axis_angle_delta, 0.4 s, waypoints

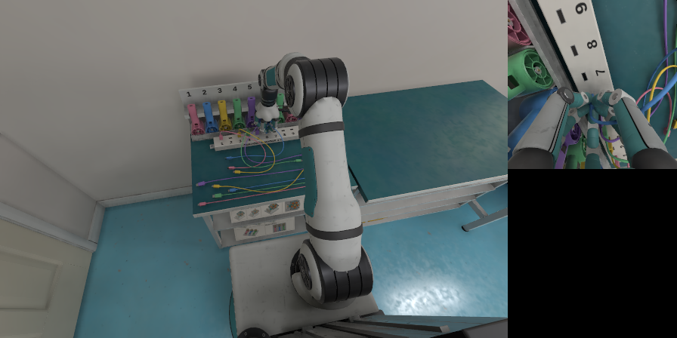R 690 -2 56, 0 0 -100, -32 95 0, 9, tips 0 -14 145, 10 -2 142, 6 9 142, -7 11 144, -10 -3 143. Base. Head -10 56. Camera 12 174 756, 55 -10 -83, -17 -99 0

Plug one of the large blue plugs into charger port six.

position: 0.0 0.0 -0.9; rotation: 0.80 0.07 0.59 0.1; gripper: 0.0; thumb: 0.0 1.8 -1.2; index: -1.9 0.6 -1.4; middle: -1.3 -1.7 -1.5; ring: 1.3 -2.0 -1.7; little: 2.1 0.7 -1.6
base: 0.0 0.0 0.0
